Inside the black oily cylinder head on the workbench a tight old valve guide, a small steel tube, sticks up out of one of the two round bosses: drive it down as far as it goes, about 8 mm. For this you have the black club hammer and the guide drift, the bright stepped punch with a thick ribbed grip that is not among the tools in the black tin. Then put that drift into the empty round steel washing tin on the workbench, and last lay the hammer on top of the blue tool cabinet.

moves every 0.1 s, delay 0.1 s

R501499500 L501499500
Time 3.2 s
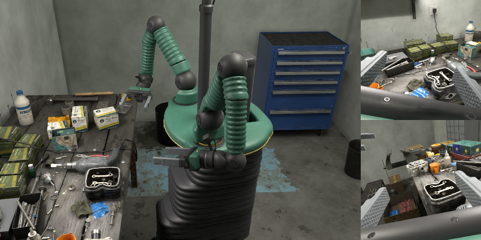C528 R442687628485515402401497515110e470601688 L482675513405513529531528591110e543594523

B499498502
B498492506
L501498502 B496484512
B494476519
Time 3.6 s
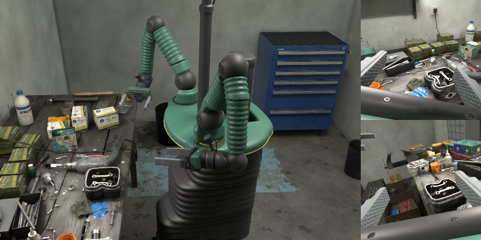C528 R442687628486515402401497513110e468601690 L484676514405512527530527592110e545594527

B491468525
R500499507 B490461530
B489455535
B487449540
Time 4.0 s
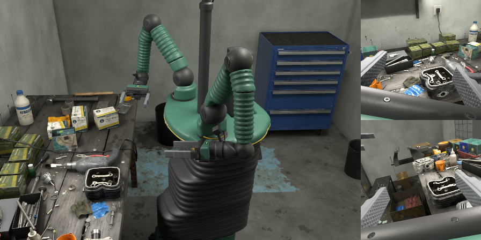C528 R441687639495515401400497504110e461601701 L493675528403513519521528594110e552594546

B486444544
B486440548
B485437551
B484434552
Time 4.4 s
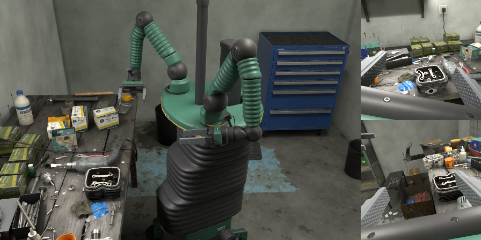C528 R437687652509515402401497490110e449601716 L505675550401513504508527596110e561594576

B484432553
B484431554
B484432554
B484433553
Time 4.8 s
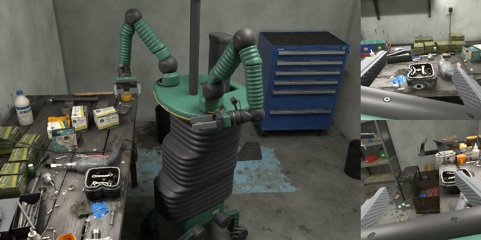C528 R431687667525515404404497474110e432601732 L514675577402513488492528596110e565594611

B485435551
B485438548
B486443545
B487448541
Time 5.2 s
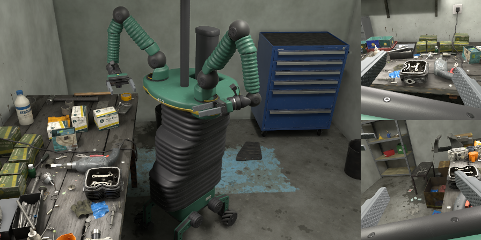C528 R422687679539514409408497460110e414601743 L518675603404513474478528593110e564594644

B489454537
B490460532
B491466527
B493474521
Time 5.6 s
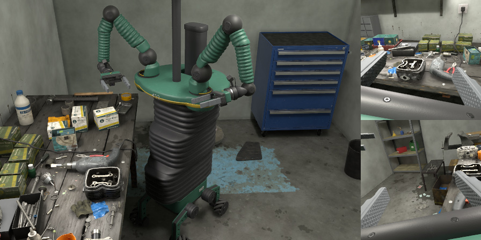C528 R415687686548514414413497451110e401601749 L518675620408513464469528591110e560594665

B495482514
B497490508
hold
hold
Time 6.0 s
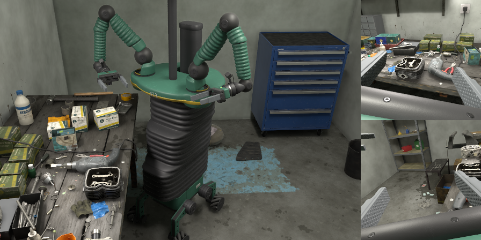C528 R414687688551514415414497448110e398600751 L518675625409513461466528590110e559595671

hold
hold
hold
hold
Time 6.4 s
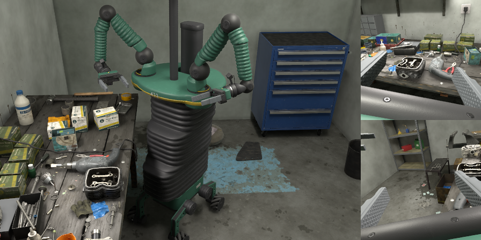C528 R414687688551515415414497448110e398601751 L519675624409513462466527590110e559594671

hold
hold
hold
R497499503501502500500
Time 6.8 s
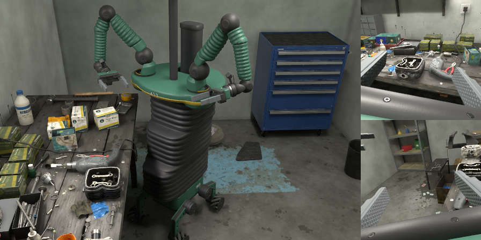C528 R414687688551515415414497448110e397601751 L519675624409513462466528590110e559594672

R493500507502504499500
R486502512503507498500
R480503517504511497500
R473504521506514496500
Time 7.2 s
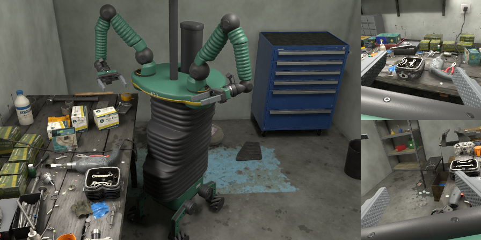C528 R408688692542517411410501457110e398600754 L519675624409513462466528590110e559594671

R469505524507515496500
R468505525508516495500
R468506526508517495500
R468506526508517496500
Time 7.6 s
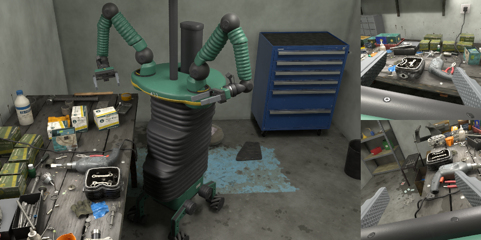C528 R395690702522525406403511480110e401598759 L519675624409513462466528590110e559594671

R467506526508517496500
R467506526508517496500
R468506526507517496500
R468506527507517496500
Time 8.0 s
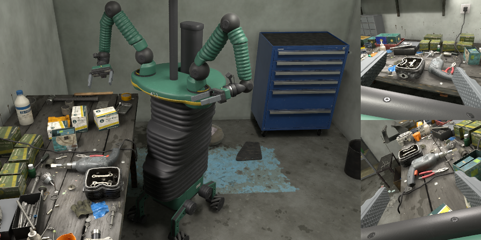C528 R382693713501535406402518506110e404597761 L519675624409513462466528590110e559594671

R467506527508517495500
R468506527508516495500
R468506528508517496500
R468506528508517496500
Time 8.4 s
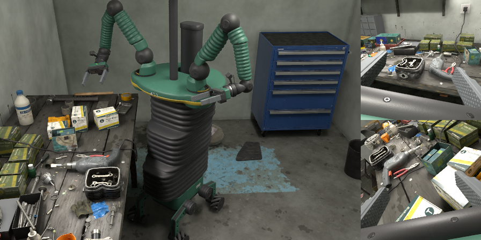C528 R368696724482546413408523531110e407595762 L519675624409513462466528590110e559594671

R468506528508517496500
R468506529508517496500
R469506529508517495500
R469506529508517495500
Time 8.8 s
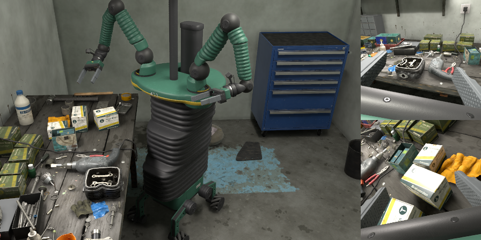C528 R354699736466556425420524555110e409594761 L519675624409513462466528590110e559594672

R469506529508517496500
R469505529508517496500
R470506529508517496500
R470506529508517496500
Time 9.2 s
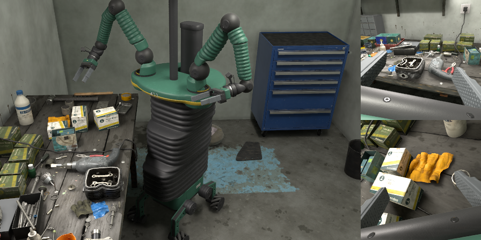C528 R341702748454566441437521574110e409594760 L519675624409513462466528590110e559594672

R470506530509517496500
R470505530509517496500
R470505530508517496500
R471505530508517495500
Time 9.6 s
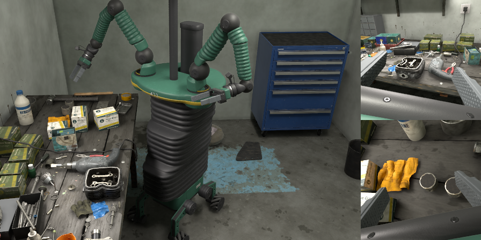C528 R328705760446575462458515589110e407594758 L519675624409513462466528590110e559594672

R471506530508517495500
R471506530509517496500
R472505529509517496500
R475504527507515496500
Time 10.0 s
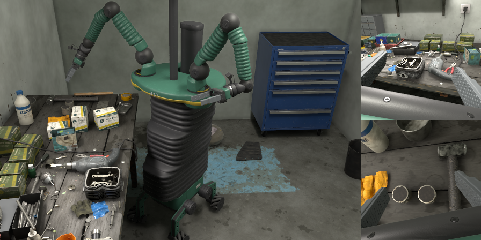C528 R316707773445582484482507598110e402598754 L519675624409513462466528590110e559594672

R479504523506513497500
R485503516505509498500
R491500510504506499500
R496499505
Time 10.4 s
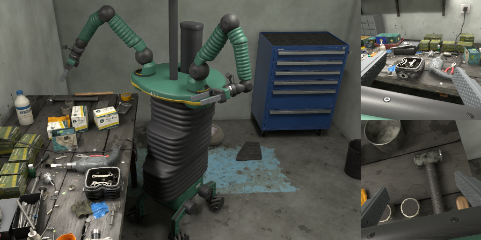C528 R309709780447585497496501600110e397601750 L519675624409513462466528590110e559594672

R500499502501501500500
hold
hold
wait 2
R501498500
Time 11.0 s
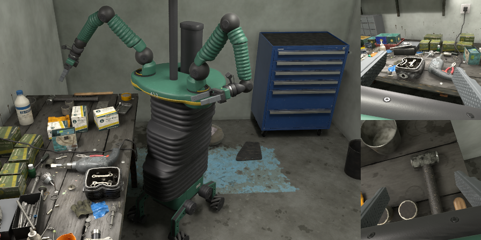C528 R309709780447585498497500600110e396602750 L519675624409513462466528590110e559594671

hold
R502498501
hold
R501498500
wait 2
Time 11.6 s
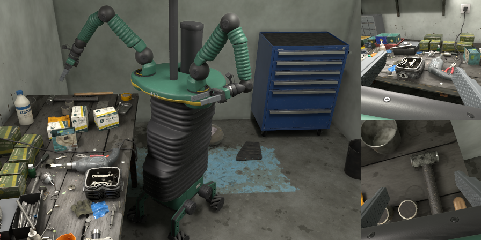C528 R309709780447585498497500600110e397601750 L519675624409513462466528590110e559594672

R496506502500500498460
R489515503500500495460
R479526504500500492460
R471535505500499489470
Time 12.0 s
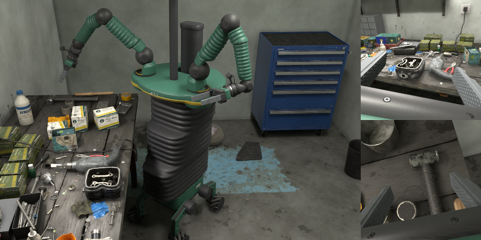C528 R305715781453588498497500600080e389608748 L519675624409513462466528590110e559594671

R468540506500499488500
R469540506501500488500
R476531505501500491500
R485520503500500494500
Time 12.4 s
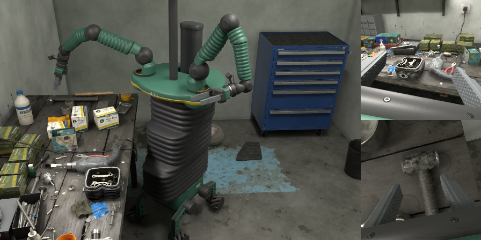C528 R292731783469595499496500600065e374632748 L518675624409513462466528590110e559594672

R493508502
R499501501500500500500
hold
hold
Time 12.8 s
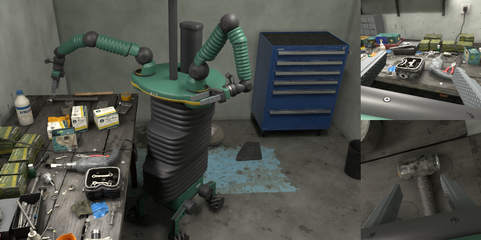C528 R290734784471596498496500600065e372637750 L518675624409513462466528590110e559594671

hold
hold
R502505500500500500487
R503513500
R504522501
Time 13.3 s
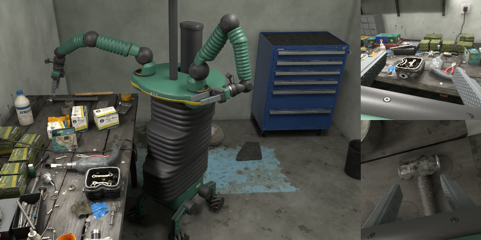C528 R290736783471596498496500600057e372638750 L519675624409513462466528590110e559594671

R504528501
R503529501
R501525501
R498519501
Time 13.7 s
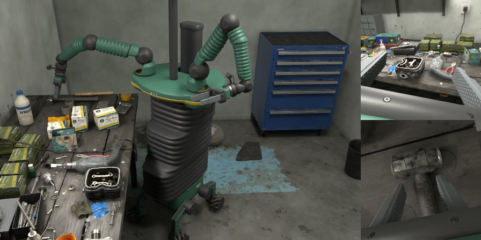C528 R291748784471596498496500600052e370645751 L518675624409513462466528590110e559594672

R496515500
R497511499
R498507500
R499502500
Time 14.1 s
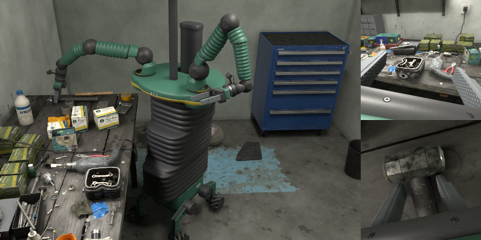C528 R290754784471596498496500600052e369650753 L518675624409513462466528590110e559594672

hold
R501498500
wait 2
R501498500500500501460
R501498500500500501460
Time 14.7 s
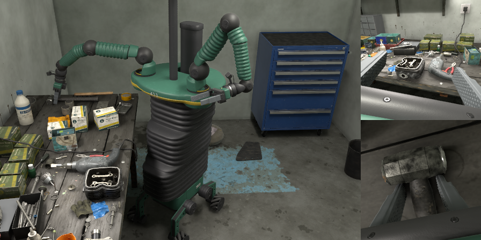C528 R289755784471596498496500600052e369650753 L518675624409513462466528590110e559594672

R501498500500500500460
R501498500500500500467
hold
hold
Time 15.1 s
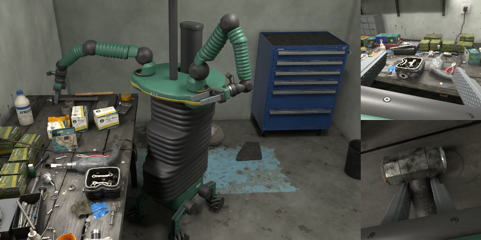C528 R289755784471596499496500600033e369650753 L518675624409513462466528590110e559594672

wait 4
R501497500
hold
hold
R501492500 L499500499500501498500
R501487500 L495502498500502496500
R501476500 L488504496500503493500
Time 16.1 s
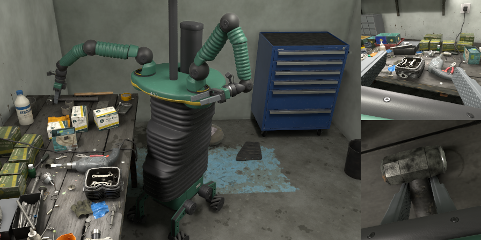C528 R289755784471596498496500600033e369649752 L517675624409515462468528590110e557594672

R503466501500500502500 L483507493500504489500
R507457500500500504500 L479509491500505486500
R512448500500500506500 L476510491500506484500
R515444500500500507500 L475510490500507482500
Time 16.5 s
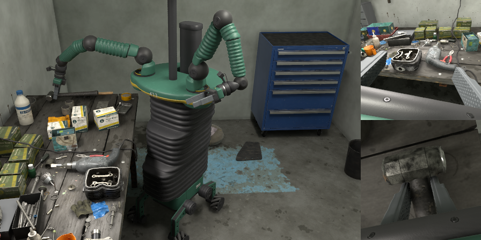C528 R290743784468595499496500600033e372636750 L508678621410530468479533592110e546589673

R517444500499500508500 L475510490500507482500
R518449497498500507500 L475509490500506482500
R517453492496499505500 L475509491500506483500
R517463479493497502500 L474509490499506483500
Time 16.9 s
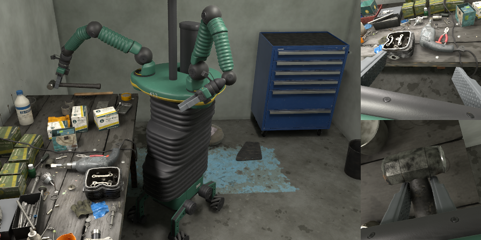C528 R296723783458591497496501600033e382617750 L496683617418553477497536593110e534586678

R517473467489496498500 L475510490499507482500
R517482456485494495500 L475510490500507482500
R517486453484494494500 L475509489500507482500
R517487451483494494500 L475508489500506482500
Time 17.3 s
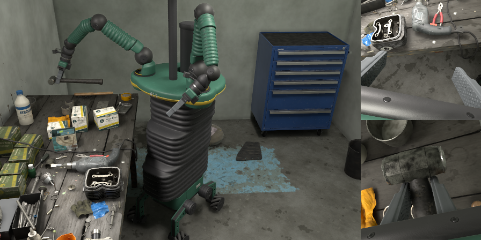C528 R303715769463591479490518598033e386611750 L485688613432572486516534593110e528585679

R518487450483493494500 L476508490499506483500
R518486450483493494500 L476508490499506483500
R518485450483493494500 L476507489500507483500
R518485451482494493500 L476506488500507483500
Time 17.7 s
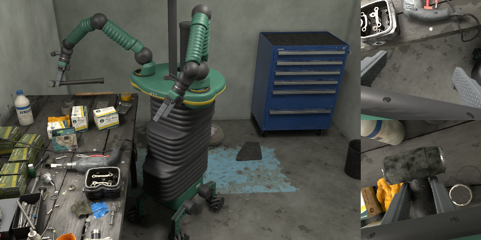C528 R309712749475586456484541590033e387611750 L473691609452587491533527590110e526586673

R518486451482494493500 L476507489499506483500
R518486451482493494500 L476507489499506483500
R518485451482493494500 L476507490499506483500
R518485452482494493500 L478507489499506482500
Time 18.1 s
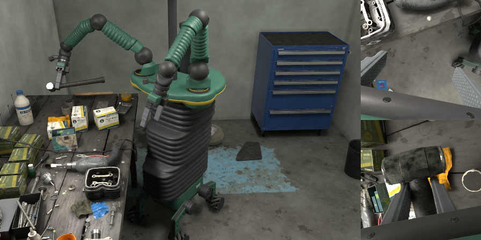C528 R316709728489574434482563575033e385613751 L462695604474597495548517586110e519591660

R519485452483494493500 L478506489499506482500
R519485453483493493500 L480505490499506484500
R518483453482493493500 L484504492499505487500
R518483454482493494500 L489502494499503491500
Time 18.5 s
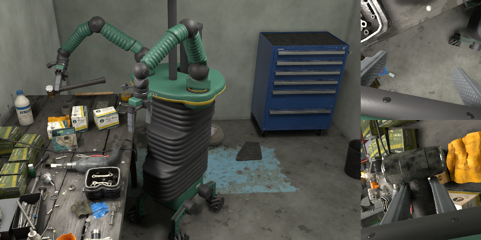C528 R322705708503558418484581556033e382618750 L452698600498600496558504581110e505599650

R519483454482494494500 L494501497499502494500
R520483454482494493500
R520483454482494493500
R519483454482493493500 L503498500
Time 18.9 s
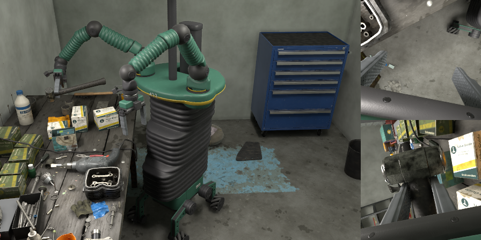C528 R329700689515535408489593534033e378624748 L448699598506600496560500580110e501601648

R518484455482493493500 L503498500
R517485456483494493500e489526486
R516485460484495494500
R514487470488496496500
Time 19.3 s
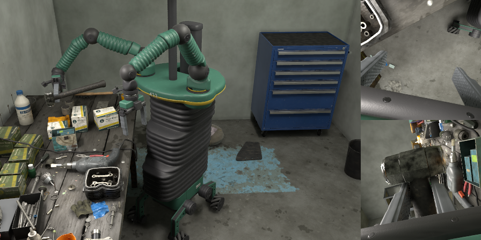C528 R335696671526511404497599510033e373634743 L448699598506600495560500580110e501601648

R510489481492497497500
R506492492
R504494498498500500500
hold
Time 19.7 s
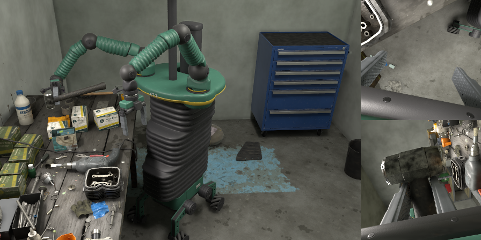C528 R338694663530501405500600501033e372637742 L449699598506600496560500580110e501601648

hold
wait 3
R504494501 L504497501
hold
L504497501
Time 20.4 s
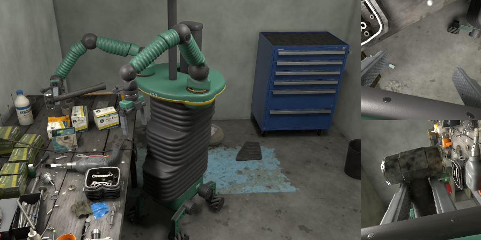C528 R338693663530501405500600501033e373636742 L449698598506600495560500580110e502601649

hold
R503496501 L503498501
hold
hold
